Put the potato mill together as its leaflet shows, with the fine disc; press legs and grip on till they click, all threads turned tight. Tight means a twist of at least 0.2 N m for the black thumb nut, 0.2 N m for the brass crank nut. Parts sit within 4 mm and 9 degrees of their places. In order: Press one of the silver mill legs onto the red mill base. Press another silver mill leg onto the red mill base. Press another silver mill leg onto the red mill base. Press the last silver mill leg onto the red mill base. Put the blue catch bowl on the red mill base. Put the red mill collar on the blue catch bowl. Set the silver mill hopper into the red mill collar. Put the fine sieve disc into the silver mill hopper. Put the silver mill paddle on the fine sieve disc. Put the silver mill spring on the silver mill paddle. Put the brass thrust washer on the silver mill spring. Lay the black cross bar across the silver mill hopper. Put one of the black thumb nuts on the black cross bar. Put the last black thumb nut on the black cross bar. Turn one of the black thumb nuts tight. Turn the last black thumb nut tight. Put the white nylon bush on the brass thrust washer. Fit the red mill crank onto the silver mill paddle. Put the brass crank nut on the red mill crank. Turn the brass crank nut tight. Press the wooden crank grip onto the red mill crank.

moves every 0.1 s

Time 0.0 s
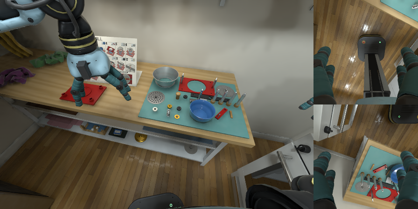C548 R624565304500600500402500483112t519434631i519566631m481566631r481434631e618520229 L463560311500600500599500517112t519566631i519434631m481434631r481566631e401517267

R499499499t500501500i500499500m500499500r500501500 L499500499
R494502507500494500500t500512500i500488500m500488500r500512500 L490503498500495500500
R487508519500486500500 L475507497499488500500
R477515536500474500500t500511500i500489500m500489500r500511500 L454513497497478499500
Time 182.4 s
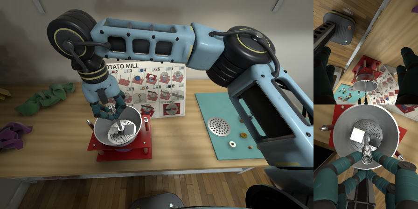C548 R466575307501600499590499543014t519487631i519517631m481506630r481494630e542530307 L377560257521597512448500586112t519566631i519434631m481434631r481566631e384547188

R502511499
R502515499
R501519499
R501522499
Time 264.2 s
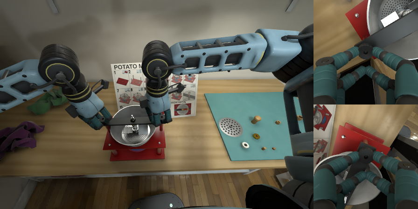C549 R501589310500600498546498411018t519484630i519517631m481505626r481494626e577528306 L451588305500600500588500452017t519516630i519483631m481494628r481506628e388550264

R500499510501572500500 L494499508500573500500
R502499510501572500500 L496499509500573500500
R505499509500572500500e502488494 L498499509500573500500
R507499508501572500500 L501499510500573500500
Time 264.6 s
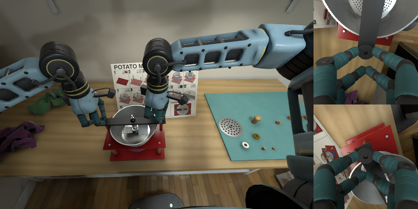C549 R501589314499600499453499412018t519483630i519517631m481505626r481494626e577525305 L448588309500600499508499400017t519517630i519483631m481494628r481506628e388551265

R509499506501572500500 L503499509500573500500e505498507
R509499504500568500500 L505499508501569500500e506498508
R507499502500548500500 L504499505501549500500
hold
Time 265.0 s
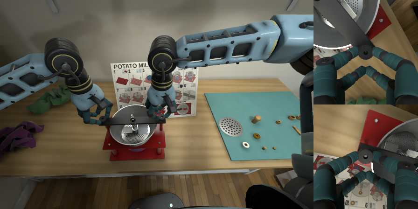C549 R504588316499600500404499471018t519483630i519517631m481505626r481494626e579520302 L449588312500600500435500424017t519517630i519483631m481494628r481506628e390550267

L501499500500508500500
hold
hold
R497499497500476500500t500510497i500483493m500492497r500508497 L498499496500477500500t500489496i500518492m500509495r500492495
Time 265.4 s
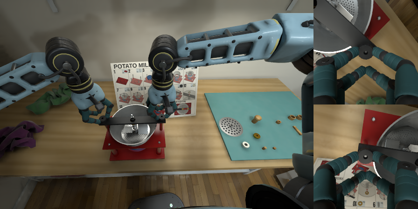C549 R504588317499600501403499477018t519483630i519517631m481505626r481494626e579520302 L449588313500600500429500429017t519517630i519483631m481494628r481506628e390550268

R493499496500452500500t500503499i500494498m500497499r500503499 L497499493500454500500t500496499i500506498m500503499r500497499
R491499493500433500500t500499500i500501500m500501500r500499500e494509508 L496499490500437500500t500501500i500499500m500499500r500501500
R492499492500428500500t500497500i500503500m500503500r500497500 L497499488500433500500t500503500i500497500m500497500r500503500
R494499490500427500500t500496500i500505500m500505500r500495500 L500499488500432500500t500505500i500495500m500495500r500505500
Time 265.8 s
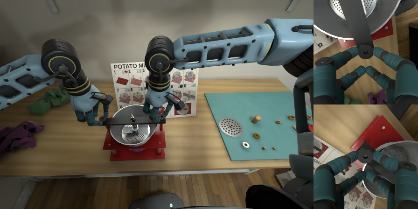C549 R501588315499600500437499422022t519481631i519519631m481507627r481492627e577523304 L448588310500600500484500401021t518519631i519481631m481493628r481507628e389550266

R496500488500427500500t500493500i500506500m500512502r500489502 L502499488500431500500t500508500i500493500m500487502r500513502
R499500488500427500500m500513503r500487503 L504499489500431500500t500504500i500493499m500486502r500514502
R501500488500428500500t500498500m500512503r500489503 L506499490500431500500i500497499m500488502r500512502
R504500488500428500500i500501500r500492502e502508502 L508500491500431500500i500500499m500493502r500507502
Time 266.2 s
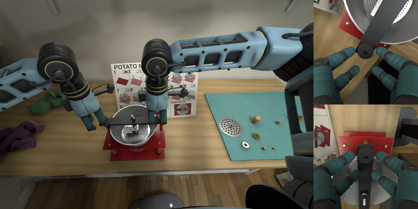C548 R500588311500600499519499402034t519475631i519524631m481519630r481481630e577528306 L449588307500600500561500421034t518524631i519474631m481480630r481520630e388550265

R506500489500427500500m500505501 L510500493500431500500i500501500m500496501r500504501
R508500490500427500500m500503501r500497501 L510499495500432500500
R509499492500427500500 L511499497500432500500e504495505
R511499494500428500500 L511499499500432500500e505494506
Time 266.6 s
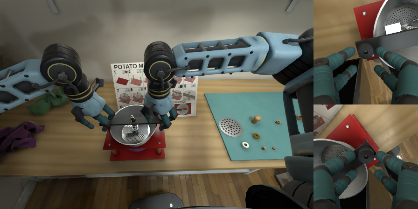C548 R503588308501600499588499452033t519476631i519524631m481524631r481476631e579530306 L452588305500600500600500491033t518524631i519475631m481476631r481524631e389550266

R511500496500427500500 L511500501500431500500e506495507
R512500499500427500500 L511500503500431500500e507496508
R512500501500427499500 L509499505500431500500
R511499504500428499500 L508499507500431500500
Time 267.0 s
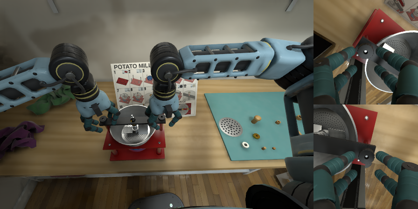C548 R506588308501600500593499536033t519476631i519524631m481524631r481476631e582534306 L456588306500600500574500567033t518524631i519475631m481476631r481524631e391547269

R509500505500427499500e508508499 L506499508500432500500
R507500508500427500500e507508499 L504499509501432500500
R506500509500427500500e506508499 L502500509501432500500
R504499510500427500500e504508500 L499500509500431500500
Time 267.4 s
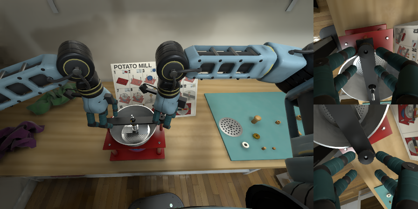C549 R509588311501600501532498595033t519476631i519524631m481524631r481476631e585537306 L457588310500600500501500600033t518524631i519475631m481476631r481524631e393546270

R501499510500427500500e501508501 L497500509500431500500
R498499510500427500500e498507502 L495499508500431500500
R496500509500428500500e495507503 L493499507500432500500
R494500508500428500500e493508504 L492499505500432500500
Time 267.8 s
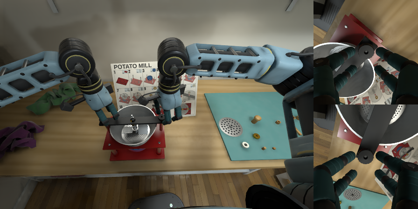C549 R509588314500600502448499585033t519476631i519524631m481524631r481476631e585539306 L456588313500600500427500569033t518524631i519475631m481476631r481524631e393545271

R493500506500431500500e492506504 L491499504500432500500
R494500504501451500500 L490500502500431500500
R497499501501474500500 L490500500500435500500
L493499498500454500500
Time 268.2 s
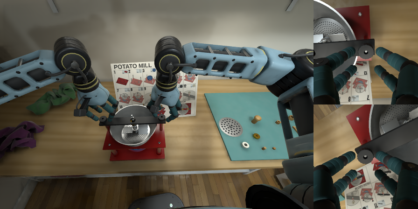C549 R507588316499600501407499538033t519476631i519524631m481524631r481476631e583541307 L452588314500600500400500494033t518524631i519475631m481476631r481524631e392545269

L497499498
hold
hold
hold
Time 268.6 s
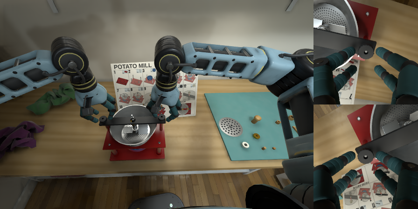C549 R507588316499600502407498536033t519476631i519524631m481524631r481476631e583541307 L452588314500600500403500474033t518524631i519475631m481476631r481524631e391544268

hold
R500500499
L500500499
L500501499
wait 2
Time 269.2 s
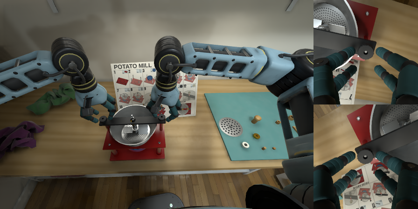C549 R507588316499600502407498536033t519476631i519524631m481524631r481476631e583541307 L451588314500600500403500474033t518524631i519475631m481476631r481524631e391545268

hold
R501499499500501500500t500505501i500494500m500494500r500506500 L500499499t500495500i500505500m500505500r500495500
R502499499500503500500t500511501i500489500m500489500r500511500 L500498499500502500500t500489500i500511500m500511500r500489500
R502499499500504500500t500504500i500497500m500497500r500503500 L501498499500503500500i500511500
R501499499500504500500t500505498i500492498m500492498r500508498 L501498499500503500500t500497499i500506499m500506499r500494499
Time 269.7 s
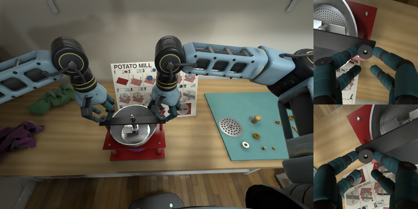C548 R507588316499600502408499539023t519481632i519520632m481518631r481483631e583541307 L451588314500600500403500477021t518518632i519481632m481485631r481515631e391545268

R501500499500503500500t499509495i500484493m500486494r500514494 L501499499500503500500t500493497i500513495m500510496r500490496
R501500499500503500500t500514494i500476489m500478490r500521490 L501499499501504500500t500487493i500521490m500516491r500484491
R501499499500503500500i500478490m500483492r500517492 L501499499501504500500i500521490m500516492r500484492
R501499498500507500500t500514495i500477490m500489495r500511495 L502499499500507500500t500484494i500523490m500513494r500487494
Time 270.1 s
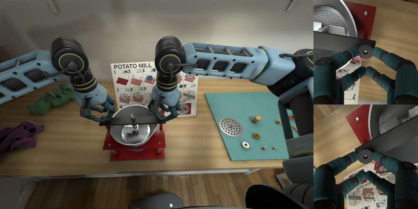C549 R507588316499600501410499543019t519483630i519517630m481506626r481494626e583541307 L452588314500600500402500481018t519517630i519482631m481494626r481506626e391545268

R504499496500526500500 L505499499500526501500t500485495m500510496r500490496
R506499493500548500500i500478491 L508499498500549501500
R507499491500564500500 L511499496500565500500e506499506
R506499489500570500500 L511499494500571500500
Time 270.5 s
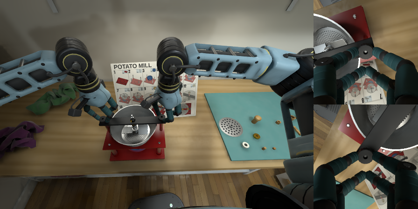C549 R509588314500600502446499584018t518483630i519517631m481506627r481494627e584540306 L454588314500600500407500536018t519517630i519482631m481494627r481506627e392545269

R504499488500571500500e503493498 L510499492500572500500
R502499487500572500500e501490498 L508499490500573500500
R499499487500572500500 L506499489500573500500
R497499488500572500500 L504499488500573500500
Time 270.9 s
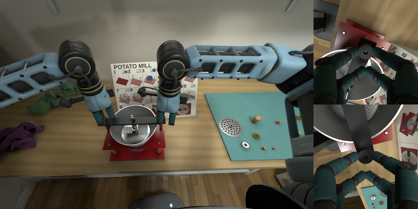C549 R509588311502600501529498596018t518483630i519517631m481506627r481494627e585537305 L457588311500600500468500595018t519517630i519483631m481494627r481506627e393545270

R494499489500572500500 L501499487500573500500
R492499490500572500500 L499499487500573500500
R491499492501572500500e492489501 L496499488500572500500
R489499494501572500500e490488501 L494499489500572500500
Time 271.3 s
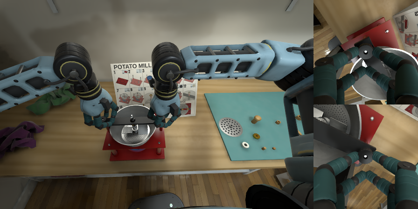C549 R507588308502600500586498550018t518483630i519517631m481506627r481494627e582535306 L457588308500600500542500591018t519517630i519483631m481494627r481506627e392547269

R489499497501572500500e490489501 L492499491500572500500
R489499499500572501500e490491501 L491499492500573500500
R489499502500572501500i499477489e491490500 L490499494500573500500
R490499504500571501500 L489499497500573500500
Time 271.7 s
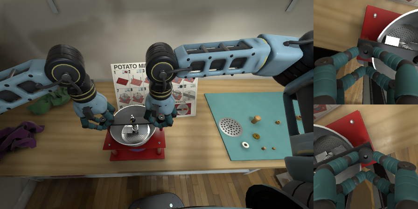C549 R503589308501600499594498467018t518483630i519517631m481506627r481494627e579531306 L454589305500600500597500526018t519517630i519483631m481494627r481506627e389549267

R491499506501571500500 L489499500500573500500
R493499508501571500500 L489499502500573500500
R495499509500572500500 L490499504500573500500
R498498510500572500500 L491499506501572500500e498500498
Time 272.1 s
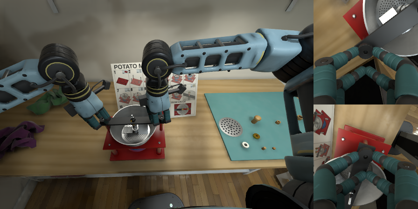C548 R501588311500600498527498404018t518483630i519517631m481506627r481494627e577528306 L450588306500600499575499434018t519517630i519482631m481494627r481506627e388550265

R500499511500572500500 L493499508501572500500
R502499510501572500500e500488495 L495499509500573500500
R505499509501572500500e502487494 L498498510500573500500
R507498508501572500500i499477489 L501499510500573500500
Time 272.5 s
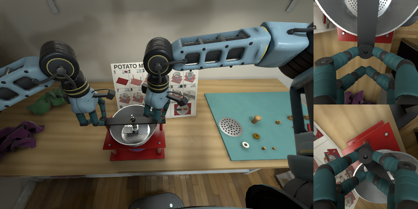C549 R501588314499600499453499412018t518483630i519517631m481506627r481494627e577524305 L448588309500600499509499400018t519517631i519482631m481494627r481506627e388551265

R509498507500571500500i499477489 L503499510501573500500
R510498505500567500500i499477489 L505499509501569500500
R508499502500548500500i499477490 L504498505500549500500
Ri498477489 L503498502500525500500
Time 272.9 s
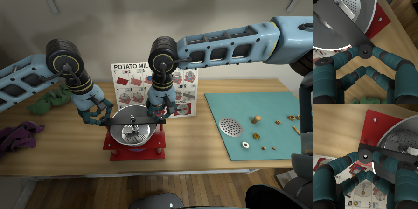C549 R504589317498600500403499474018t518483630i519517631m481506627r481494627e579521302 L449588313500600500432500426018t519517630i519482631m481494627r481506627e390552267

Ri498477489
R501498499i498477489
R501498499500500500500i498477489
Ri498477489
Ri498477489
Ri498477489
R501498499i498477489
Ri498477489 L501497499
Ri498477489
